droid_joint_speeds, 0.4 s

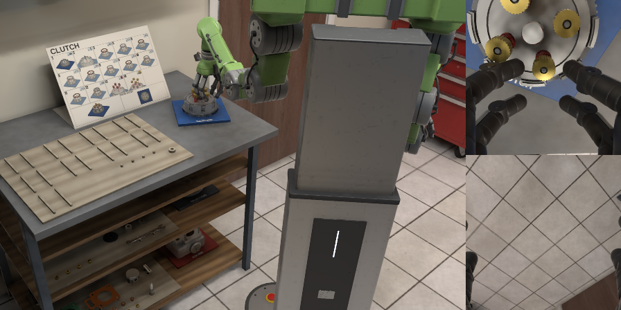R joints 20 -32 52 99 105 165 -5, 349 -297 85, 0 0 -100, 0 100 0, 126, tips 18 -74 147, 18 74 147, -18 74 147, -18 -74 147. L joints 26 11 42 57 124 143 -132, 521 409 96, 0 0 -100, 64 -77 0, 32, tips 18 24 147, 18 -24 147, -18 -23 147, -18 24 147. Torso joints 747. Base. Camera -1206 246 976, 83 3 -55, 6 -100 3

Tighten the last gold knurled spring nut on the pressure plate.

[0.00, 0.00, 0.00, 0.00, 0.00, 0.00, 0.00, 0.00, 0.000, 0.000, 0.000, 0.000, 0.000, 0.000, 0.000, 0.000, 0.000, 0.000, 0.000, 0.000, -0.05, 0.16, -0.30, 0.20, -0.08, 0.09, 1.48, 0.75, 0.000, 0.000, 0.000, 0.000, 0.005, 0.001, 0.000, 0.000, 0.000, 0.000, 0.000, 0.000, 0.000, 0.000, 0.000, 0.000]
